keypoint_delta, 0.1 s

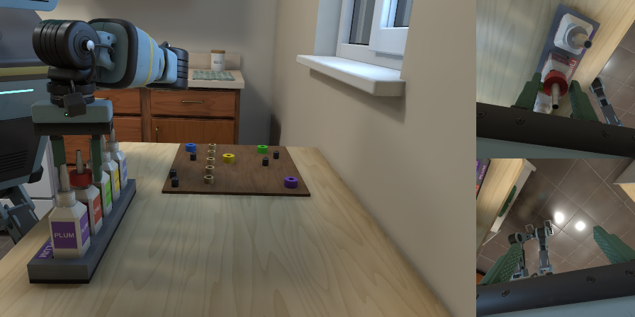R -540 112 454, 0 100 0, -60 0 -80, 110. L -254 235 581, 0 100 0, -98 0 -21, 44. Base. Camera 1153, 1 32 95, 100 -4 0

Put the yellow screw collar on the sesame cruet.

R500500500 L500482500 B500500500
